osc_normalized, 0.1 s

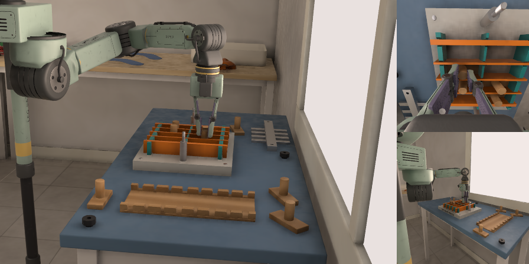R 635 103 81, 0 0 -100, -100 -1 0, 18. Base. Camera 728 -1208 468, -8 95 -29, 99 9 4

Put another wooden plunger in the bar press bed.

[0.001, 0.000, -0.003, 0.000, 0.000, 0.000, 0.47, 0.000, 0.000, 0.000]
